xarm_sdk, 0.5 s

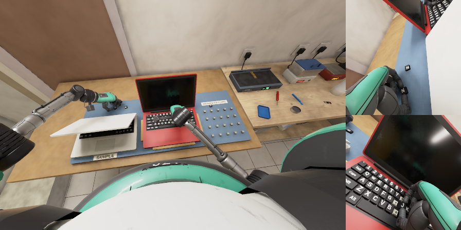R 405 -56 884, 1 -1 -100, 100 0 1, 5, tips 17 32 107, 18 60 108, 6 44 64, -10 42 58, -22 41 52. L 538 299 861, 0 0 -100, -53 85 0, 9, tips 17 -29 106, 18 -62 107, 7 -43 74, -10 -41 65, -22 -39 59. Base. Head -7 58. Camera 71 -8 1465, 53 -6 -85, -11 -99 0
right.set_servo_cartesian([404.6, -55.8, 883.8, 179.6, 0.3, 90.3])
right.set_gripper_position(42)
right.move_thumb(17.5, 32.2, 106.9)
right.move_index(18.4, 59.6, 108.0)
right.move_middle(6.3, 44.2, 64.5)
right.move_ring(-10.5, 42.2, 57.5)
right.move_little(-21.9, 41.3, 52.0)
left.set_servo_cartesian([538.1, 299.0, 861.3, 179.8, 0.1, -148.1])
left.set_gripper_position(80)
left.move_thumb(17.3, -28.8, 105.9)
left.move_index(17.9, -62.4, 107.2)
left.move_middle(6.7, -43.4, 73.7)
left.move_ring(-10.1, -40.5, 65.4)
left.move_little(-21.6, -39.0, 58.8)
base.move(0.0, 0.0, 0.0)
head.move(-6.5, 57.5)

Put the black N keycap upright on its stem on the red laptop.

right.set_servo_cartesian([404.8, -55.7, 885.1, 179.6, 0.3, 90.3])
right.set_gripper_position(99)
right.move_thumb(17.4, 27.3, 106.9)
right.move_index(18.3, 65.4, 108.1)
right.move_middle(6.3, 43.7, 64.8)
right.move_ring(-10.5, 42.2, 58.5)
right.move_little(-21.4, 40.9, 52.2)
left.set_servo_cartesian([538.2, 299.0, 861.3, 179.8, 0.1, -148.1])
left.set_gripper_position(27)
left.move_thumb(17.6, -31.0, 105.7)
left.move_index(18.1, -58.0, 107.1)
left.move_middle(5.7, -43.4, 74.7)
left.move_ring(-10.1, -40.5, 66.4)
left.move_little(-21.5, -39.0, 59.8)
base.move(0.2, 0.0, 0.0)
head.move(-6.4, 57.5)
